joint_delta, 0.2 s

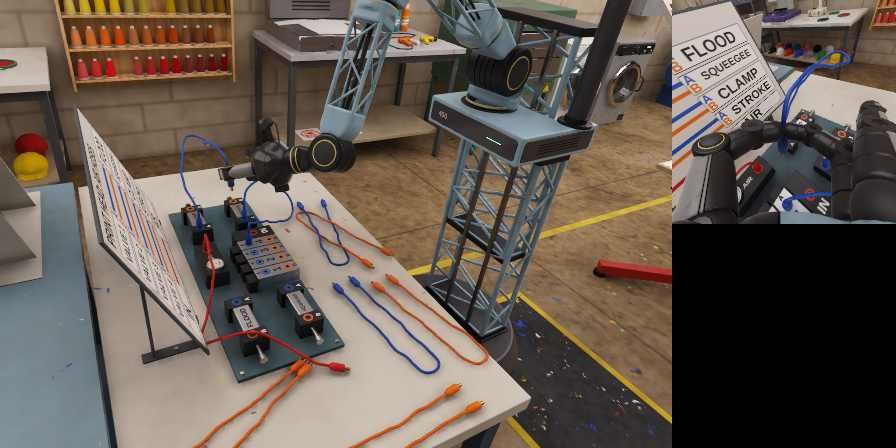R joints -7 48 8 109 70 -64 78, 843 -53 225, 61 -70 -38, -79 -57 -21, 0, tips 0 -13 158, 30 105 172, 0 8 160, -30 95 176. Torso joints 640. Base. Camera 1156 931 746, -46 -71 -54, -87 49 8

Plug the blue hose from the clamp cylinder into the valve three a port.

R438565502386664366412500t500511494i500503498m500482488r500500500 B500500500
